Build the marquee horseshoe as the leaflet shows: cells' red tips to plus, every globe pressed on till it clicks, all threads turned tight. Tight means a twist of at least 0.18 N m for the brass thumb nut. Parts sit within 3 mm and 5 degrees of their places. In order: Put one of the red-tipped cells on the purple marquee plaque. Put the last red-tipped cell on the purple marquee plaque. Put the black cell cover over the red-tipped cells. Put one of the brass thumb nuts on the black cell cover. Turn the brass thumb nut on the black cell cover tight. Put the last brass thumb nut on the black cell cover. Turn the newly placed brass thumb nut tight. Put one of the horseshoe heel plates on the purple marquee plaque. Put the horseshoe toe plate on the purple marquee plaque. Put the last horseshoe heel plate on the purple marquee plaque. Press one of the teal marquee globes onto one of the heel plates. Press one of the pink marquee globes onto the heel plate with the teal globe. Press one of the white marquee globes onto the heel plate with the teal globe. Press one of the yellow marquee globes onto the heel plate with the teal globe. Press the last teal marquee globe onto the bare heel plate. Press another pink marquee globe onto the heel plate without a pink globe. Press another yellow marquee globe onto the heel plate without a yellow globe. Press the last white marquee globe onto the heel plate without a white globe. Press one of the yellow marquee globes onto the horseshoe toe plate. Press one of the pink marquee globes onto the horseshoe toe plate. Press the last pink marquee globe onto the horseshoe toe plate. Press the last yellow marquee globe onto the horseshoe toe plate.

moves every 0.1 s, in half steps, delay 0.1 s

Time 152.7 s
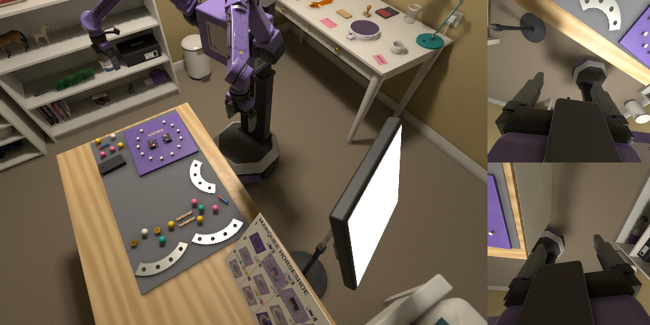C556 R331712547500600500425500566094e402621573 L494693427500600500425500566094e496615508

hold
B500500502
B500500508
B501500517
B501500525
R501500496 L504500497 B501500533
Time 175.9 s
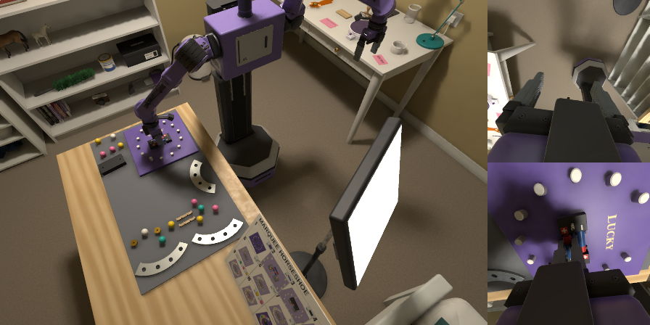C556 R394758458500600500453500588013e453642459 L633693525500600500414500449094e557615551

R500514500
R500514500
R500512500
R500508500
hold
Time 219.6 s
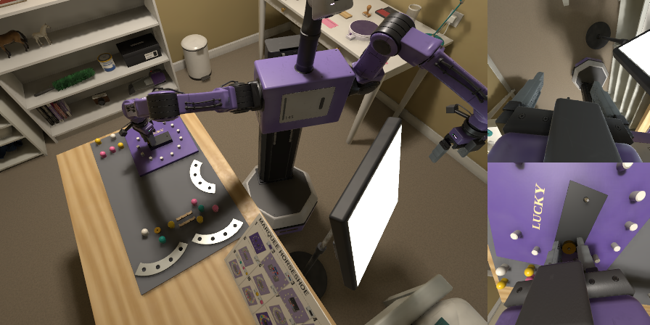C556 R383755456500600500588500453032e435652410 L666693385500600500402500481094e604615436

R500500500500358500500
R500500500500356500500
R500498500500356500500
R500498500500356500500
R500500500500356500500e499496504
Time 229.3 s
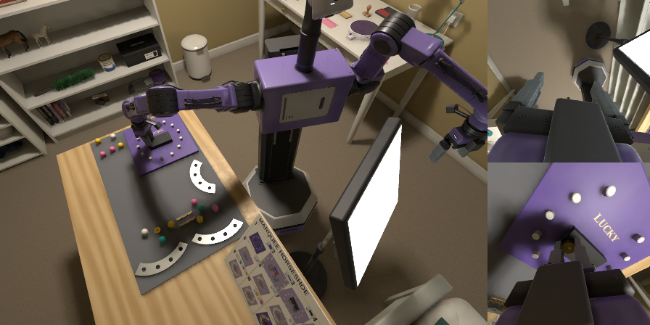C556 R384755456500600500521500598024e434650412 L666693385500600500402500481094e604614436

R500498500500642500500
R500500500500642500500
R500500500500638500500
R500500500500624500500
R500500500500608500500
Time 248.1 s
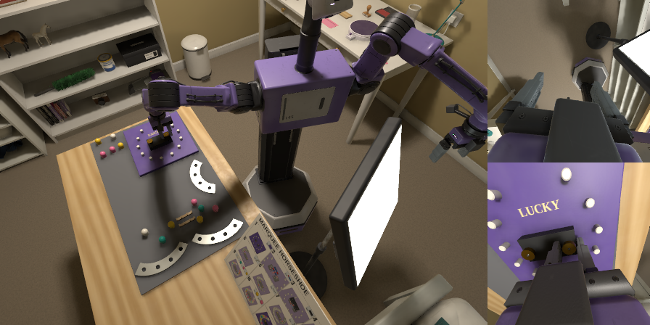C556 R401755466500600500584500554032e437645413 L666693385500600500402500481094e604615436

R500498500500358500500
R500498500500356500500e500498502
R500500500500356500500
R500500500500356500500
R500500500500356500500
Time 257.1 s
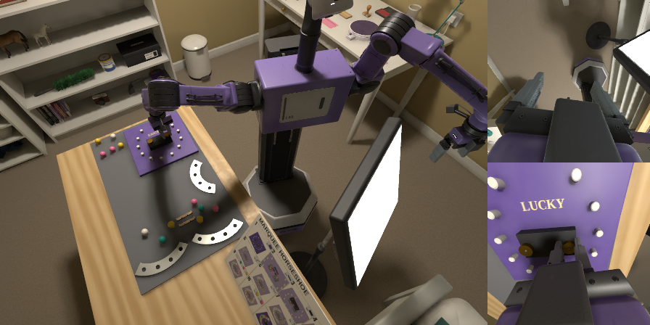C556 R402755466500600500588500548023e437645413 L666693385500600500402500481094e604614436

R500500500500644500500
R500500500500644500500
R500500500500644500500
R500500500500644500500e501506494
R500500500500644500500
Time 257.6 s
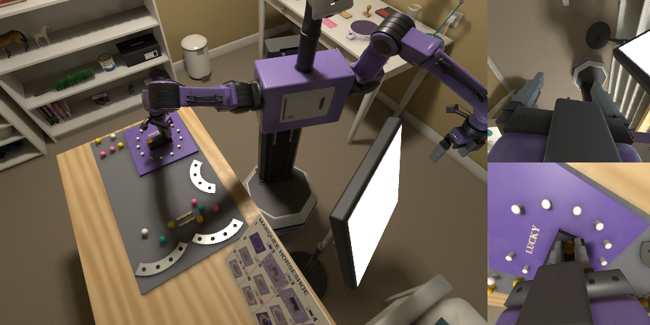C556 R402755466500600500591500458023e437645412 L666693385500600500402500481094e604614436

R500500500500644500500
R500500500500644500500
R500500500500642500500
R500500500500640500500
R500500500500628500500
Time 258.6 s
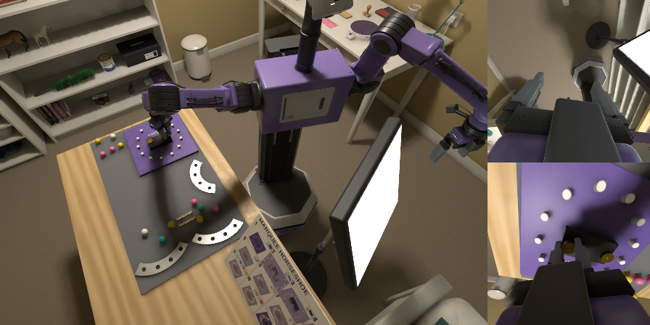C556 R402755466500600500444500417023e437647411 L666693385500600500402500481094e604615436

hold
hold
R500500500500470500510
R500500500500438500508
R500500500500402500500
R500498500500378500500
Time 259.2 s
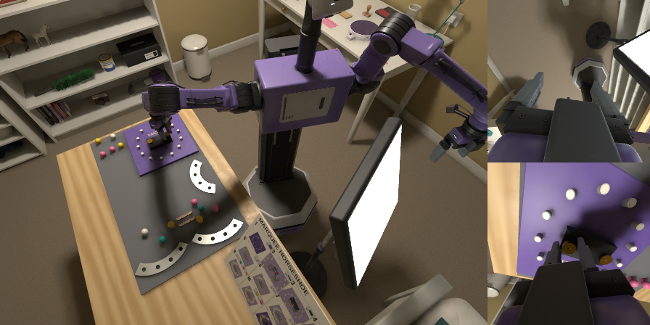C556 R402755466500600500455500411031e437647411 L666693385500600500402500481094e604615436

R500498500500364500500
R500500500500358500500e500500500
R500500500500358500500
R500500500500358500500
R500500500500356500500
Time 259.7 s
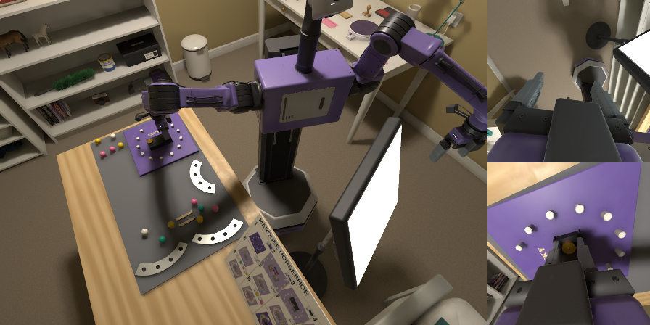C556 R402755466500600500546500411032e437646412 L666693385500600500402500481094e604615436

R500500500500356500500
R500500500500356500500e499500504
R500500502500358500500
R500500500500358500500
R500500500500358500500
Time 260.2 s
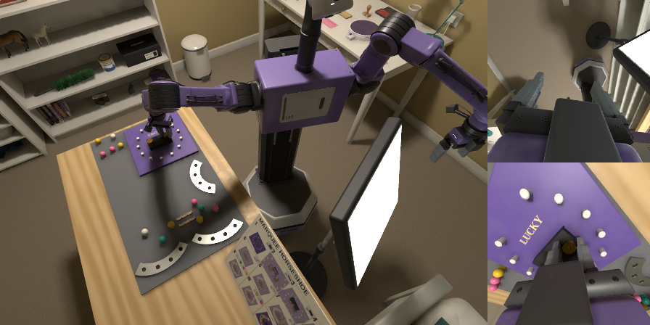C556 R401755466500600500600500494032e437645412 L666693385500600500402500481094e604615436

R500500500500356500500e500498502
R500498500500356500500
R500498502500356500500
R500500500500356500500
R500500500500356500500
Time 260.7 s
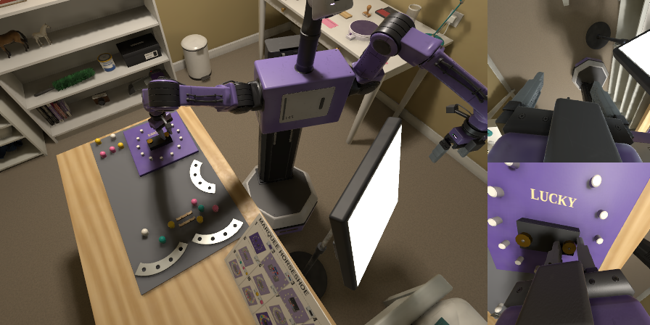C556 R401755466500600500556500583032e437645413 L666693385500600500402500481094e604615436

R500500500500356500500e500498502
R500500500500358500500
R500500500502358500500
R500500500500358500500
R500498500500356500500
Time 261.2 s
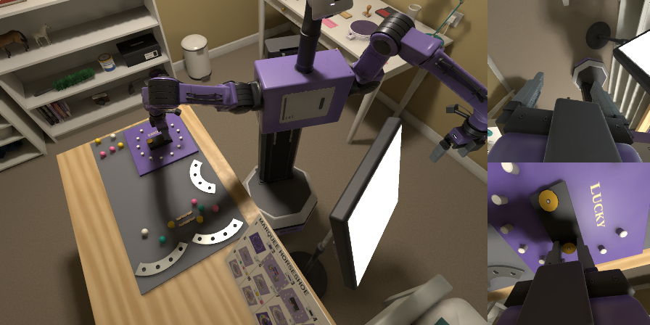C556 R401755466500600500458500591032e437644414 L666693385500600500402500481094e604615436

R500498500500356500500e501494506
R500500500500358500500
R502500500500374500500
R500500500500398500500
R500500500500460502500
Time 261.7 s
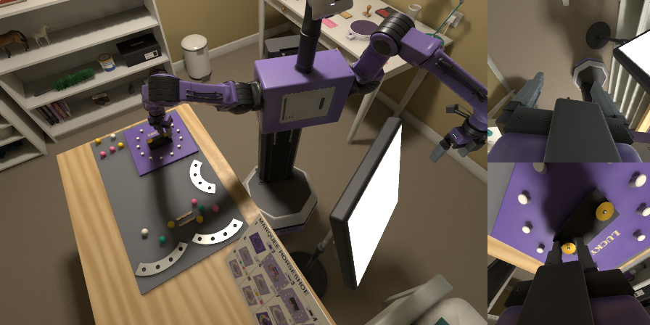C556 R401755466500600500402500521032e437642416 L666693385500600500402500481094e604615436

R500500502500524502488
R502500500500584500500e500508490
R502500500500618500500
R500500500500636500500
R500500500500642500500
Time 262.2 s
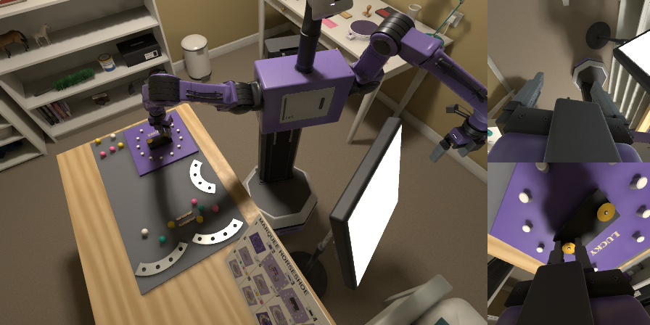C556 R402755466500600500404500528025e437642416 L666693385500600500402500481094e604615436

R500500500500642500500
R500500500500642500500
R500500500500644500500e499510490
R500500500500644500500
R500500500500644500500
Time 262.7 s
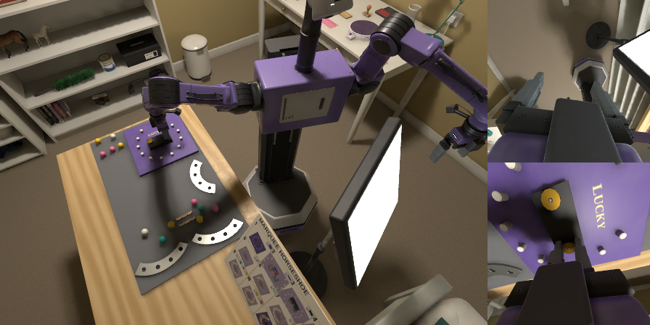C556 R402755466500600500474500596024e437644414 L666693385500600500402500481094e604615436

R500500500500644500500
R500500500500644500500
R500500500500644500500
R500500500500642500500
R500500500500642500500e499508494
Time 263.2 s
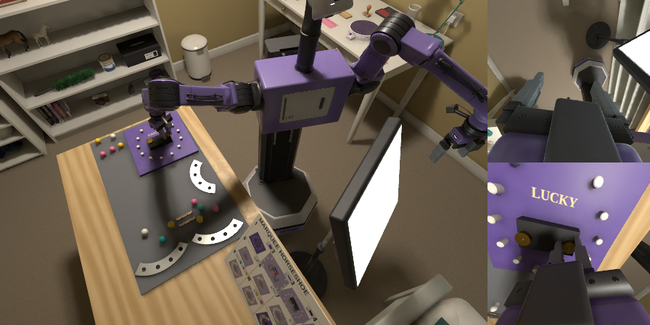C556 R402755466500600500570500572024e437645413 L666693385500600500402500481094e604615436

R500500500500642500500
R500500500500644500500
R500500500500644500500
R500500500500644500500
R500498500500644500500
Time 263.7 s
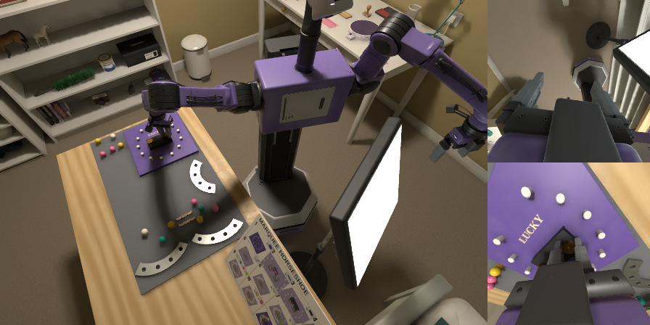C556 R402755466500600500599500487024e437646412 L666693385500600500402500481094e604615436

R500498500500644500500e499506494
R500498500500644500500
R500498500500644500500
R500498500500642500500
R500498500500640500500
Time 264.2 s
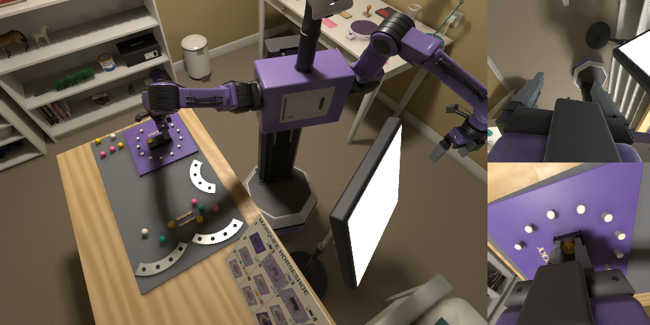C556 R402755466500600500539500408024e437646412 L666693385500600500402500481094e604614436

R500498500500626500500
R500498500500608500500
R500498500500570500500
R500498500500536500500
hold
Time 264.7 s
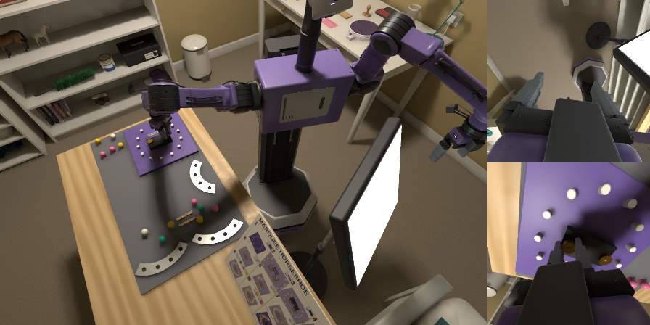C556 R402755466500600500448500415024e436646412 L666693385500600500402500481094e604614436

R500498500500504500500
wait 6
R500496500
hold
hold
R500496500500470500510e503504493
R500496500500438500507
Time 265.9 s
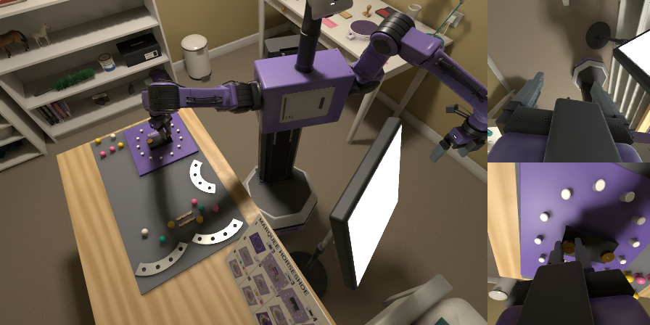C556 R402755466500600500443500418024e437646412 L666693385500600500402500481094e604614436

R500496500500402502500
R502500500500378500500
R500502500500364500500
R500500500500360500500
R500500500500358500500e500500500
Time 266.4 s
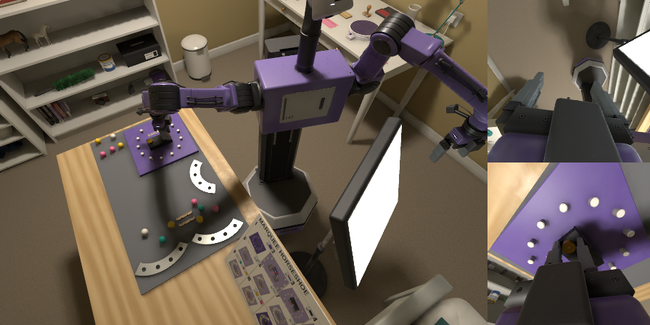C556 R402754466500600500507500400031e437646412 L666693385500600500402500481094e604615436

R500500500500358500500
R500500500500356500500
R500500500500356500500
R500500500500356500500e500498502
R500500502500356500500
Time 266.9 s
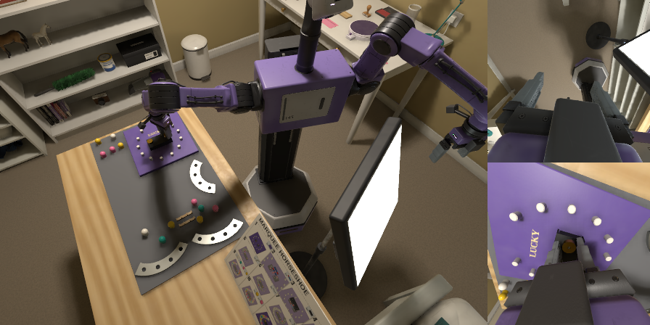C556 R401754466500600500584500445031e437646412 L666693385500600500402500481094e604615436

R500500500500358500500
R502500500500358500500
R500498500500358500500e500498502
R500498500500356500500
R500498500500356500500
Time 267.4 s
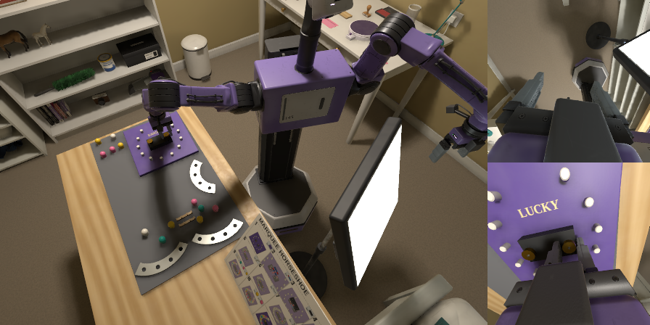C556 R402754466500600500585500553031e437645413 L666693385500600500402500481094e604615436

R500500500500356500500
R500500500500356500500
R500500500500356500500e498498502
R500500500500358500500
R500500502500358500500
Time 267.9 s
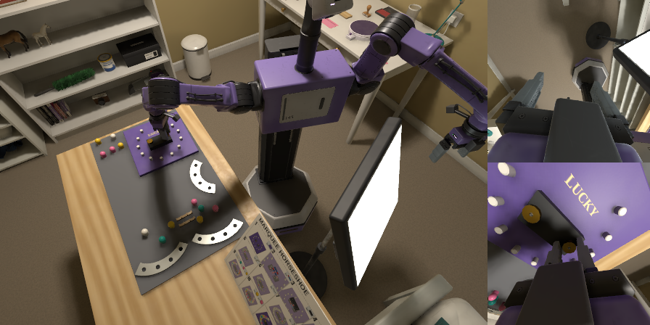C556 R401754466500600500508500600031e437644414 L666693385500600500402500481094e604615436

R500500500500358500500
R500500500500356500500
R500500500500356500500
R502500500500358500500e502496502
R502500500500372502500
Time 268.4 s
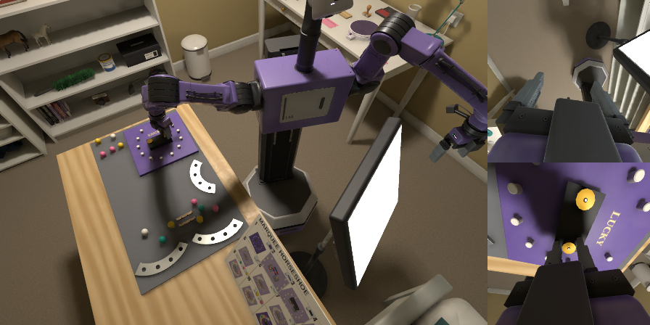C556 R401754466500600499419500558031e437642416 L666693385500600500402500481094e604614436

R500500500500398502500
R500500500500460500500
R500500500500524500481
R500500500500582500500
R500500500500616500500
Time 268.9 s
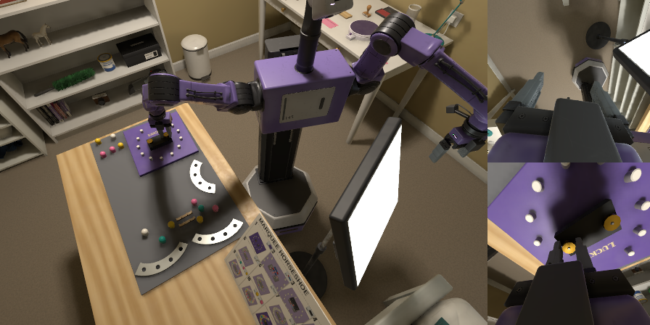C556 R402754466500600500400500497025e437642416 L666693385500600500402500481094e604615436

R500500500500632500500
R500500500500638500500
R500500500500640500500e500510488
R500500500500640500500
R500500500500640500500
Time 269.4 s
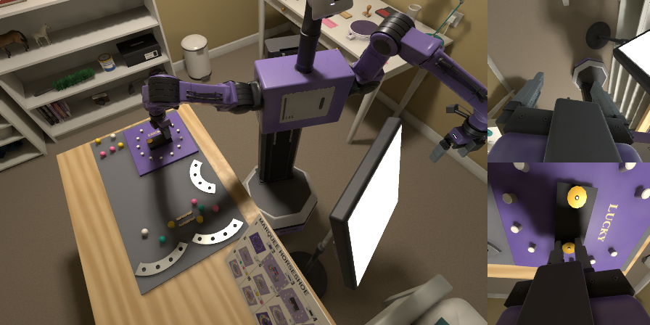C556 R401754466500600500436500577025e437643415 L666693385500600500402500481094e604615436

R500500500500640498500
R500498500500640498500
R500498500500642500500
R500498500500642500500
R500498500500640500500e501508492
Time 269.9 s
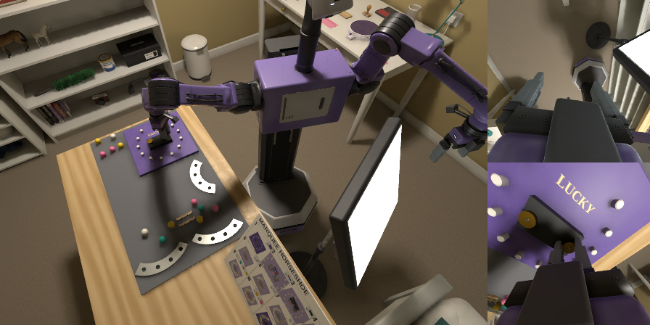C556 R401754466500600500531500595025e437644414 L666693385500600500402500481094e604615436

R500498500500640500500
R500498500500640500500
R500498500500640500500
R500498500500638500500
R500498500500626500500
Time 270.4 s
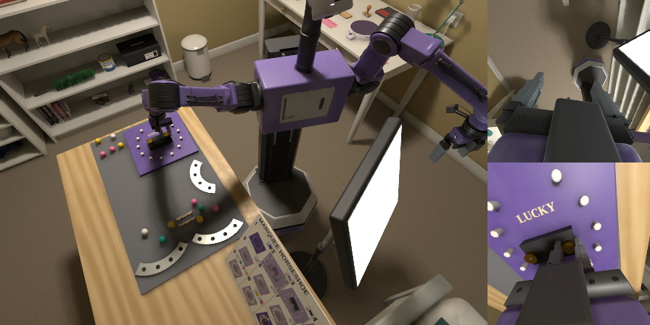C556 R401754466500600500594500534025e437645413 L666693385500600500402500481094e604615436

R500498500500608500500
R500498500500586500500
R500498500500570500500
R500498500500560500500e499506494
R500498500500558500500
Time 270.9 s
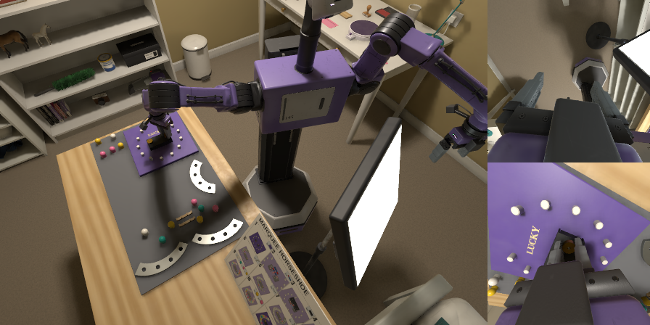C556 R402754466500600500587500451025e437645412 L666693385500600500402500481094e604615436

R500498500500556500500
R500498500500556500500
R500498500500554500500
R500498500500554500500
R500498500500554500500
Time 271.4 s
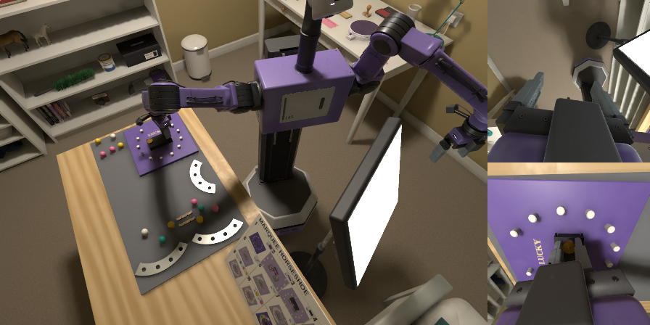C556 R402754466500600500564500423025e437646412 L666693385500600500402500481094e604615436

R500498500500554500500
R500498500500544500500
R500498500500534500500
R500498500500524500500
R500500500500494500500
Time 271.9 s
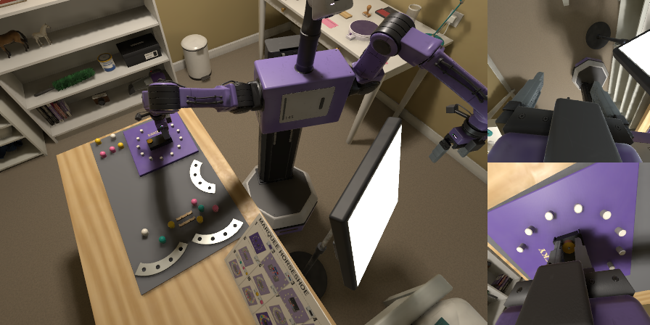C556 R402754466500600500533500406025e437646412 L666693385500600500402500481094e604615436

hold
hold
hold
hold
R502500500500512500500
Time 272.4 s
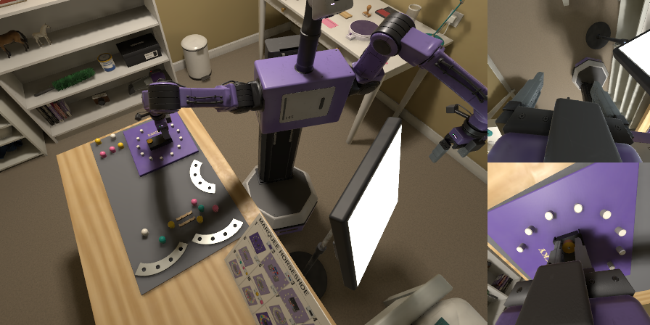C556 R401754466500600500533500406025e437646412 L666693385500600500402500481094e604615436

R502500500500524500500
R502500500500524500500
R500500500500516500500
hold
hold
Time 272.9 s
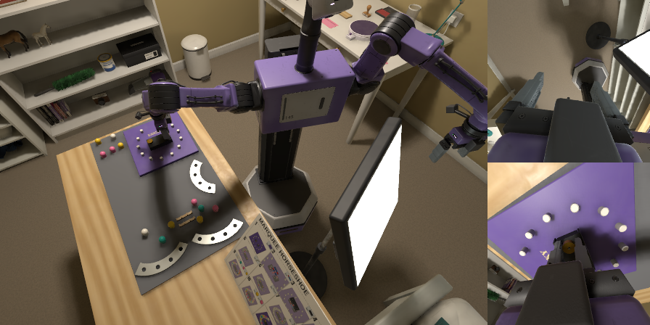C556 R402754466500600500524500403025e437646412 L666693385500600500402500481094e604615436

hold
hold
hold
R500500500500476500510
R500500500500450500507
R500500500500420500500
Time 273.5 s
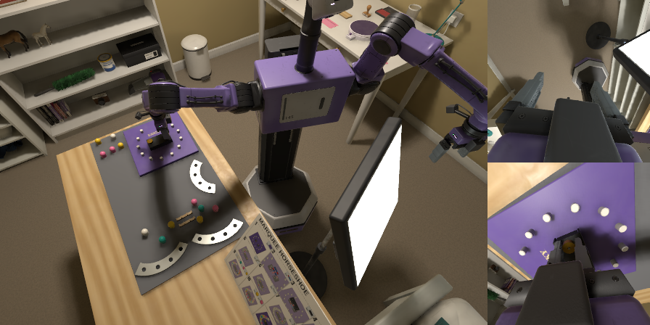C556 R402754466500600500525500403025e437646412 L666693385500600500402500481094e604615436

R500500500500402500500
R500498500500402500500
R500498502500414500500e500502498
R500500502500442500500
hold
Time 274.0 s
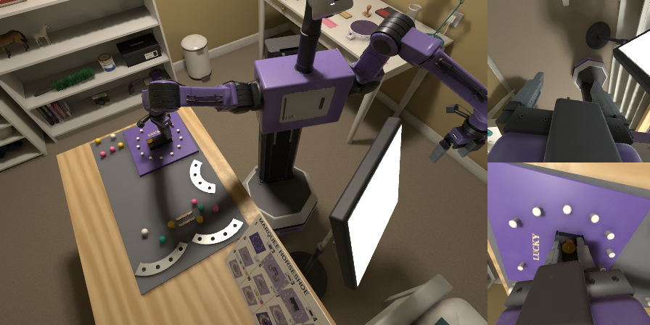C556 R402754466500600500576500436032e437645412 L666693385500600500402500481094e604615436

R500500500
R500500500500498500481
hold
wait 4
R500500500500502500500
R500500500500518500500
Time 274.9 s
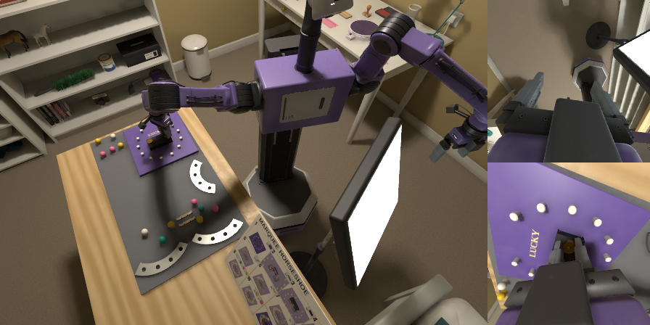C556 R402755466500600500584500446025e437646412 L666693385500600500402500481094e604615436

R500500500500536500500
R500500500500550500500
R500500500500554500500
R500500500500556500500
R500500500500554500500
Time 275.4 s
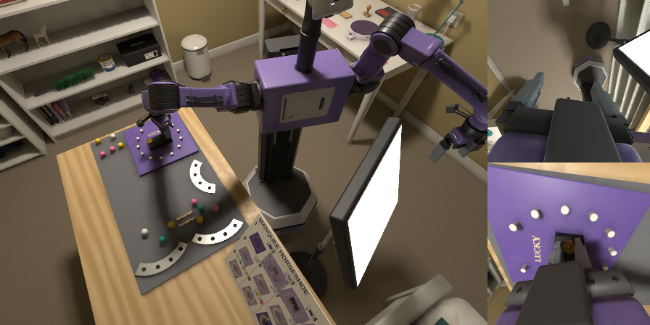C556 R402755466500600500570500428024e437646412 L666693385500600500402500481094e604615436

R500500500500554500500
R500500500500556500500
R500500500500558500500
R500500500500556500500
R500500500500498500500
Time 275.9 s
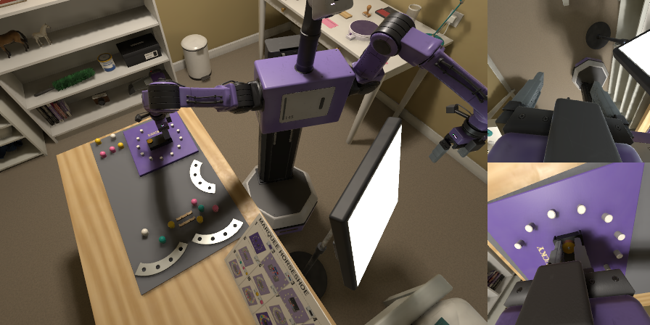C556 R402755466500600500537500407023e437646412 L666693385500600500402500481094e604615436

hold
hold
hold
hold
R500500500500510500500
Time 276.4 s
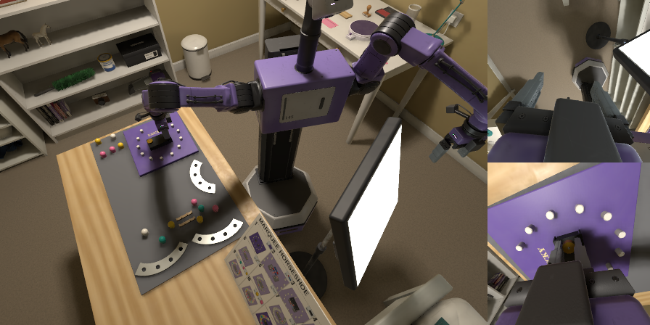C556 R402755466500600500536500407023e437646412 L666693385500600500402500481094e604615436

R500500500500522500500
R500500500500522500500
R500500500500516500500
hold
hold
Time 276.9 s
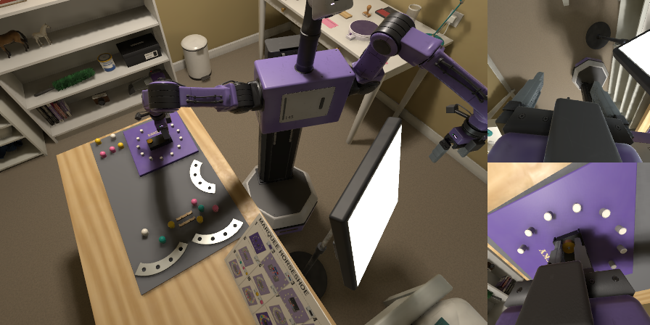C556 R401755466500600500529500404023e437645412 L666693385500600500402500481094e604615436

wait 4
R502502500
hold
hold
R502502500500502500510
R502502500500502500509
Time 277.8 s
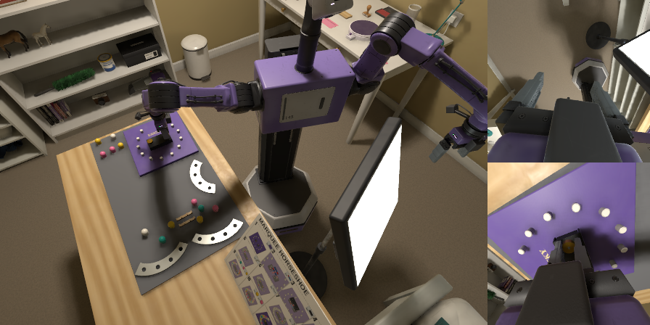C556 R401755466500600500527500404023e437645412 L666693385500600500402500481094e604615436

hold
hold
R500496502
R500484502
R502470498500498500523
R509456478500492500500
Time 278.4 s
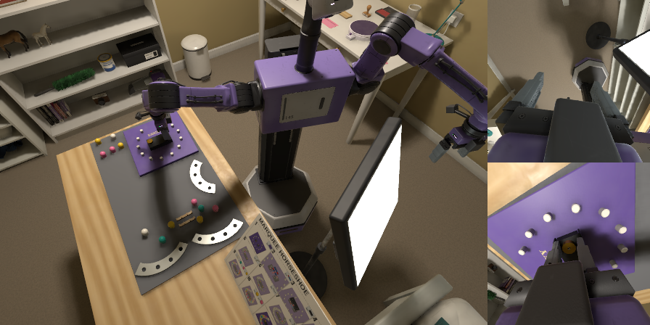C556 R402755466500600500527500404032e437645412 L666693385500600500402500481094e604615436

R521450452500484500500
R536460420500464500500
R551474395500442500500e585458445
R559486382500422498500e591462446
R561494380500410498500e594466451
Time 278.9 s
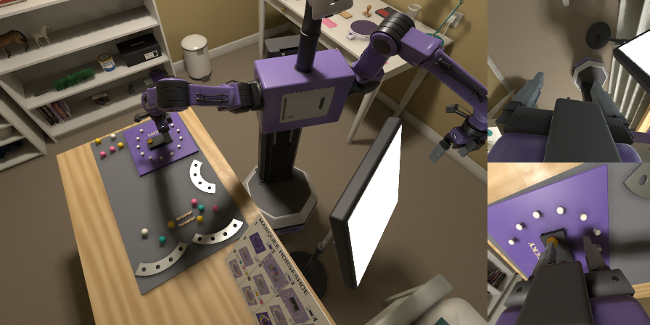C556 R406746455499600500543500410055e448638405 L666693385500600500402500481094e604615436

R561498382500402498500e593468462
R562500386500400498500e593470472
R564500385500400498500e592472478
R564500385498400498500e591474484
R566500387498398498500e589478489
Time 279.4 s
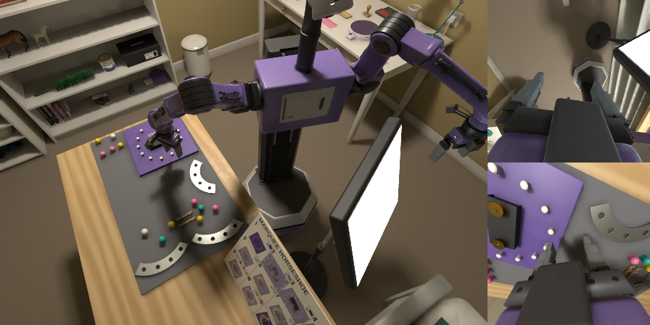C556 R419745431500600501590500457055e468631396 L666693385500600500402500481094e604615436

R566500387498398500500
R568500389498398500500
R568500387498400498500
R570500388500400498500e577490502
R570498388500400498500e573496503
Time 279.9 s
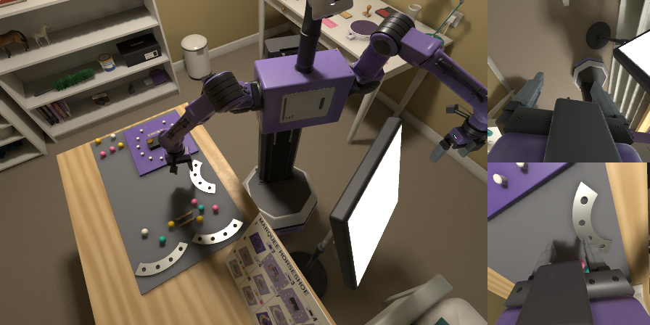C556 R431745409499600500598500521055e486627395 L666693385500600500402500481094e604615436

R572498390500398498500e569498504
R574498390498398498500e562498507
R576500389498398498500
R576500389498400498500
R577500391498400498500
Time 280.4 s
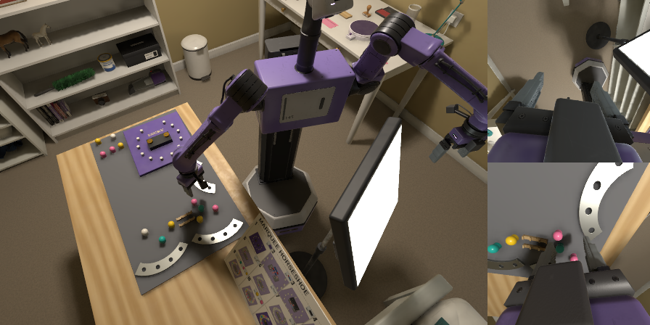C556 R447745384500600501553500585055e501627395 L666693385500600500402500481094e604615436

R579498391498400498500e539508502
R581498393498400498500
R583502392500402498500
R581512397500412500500
R578524401500428500500
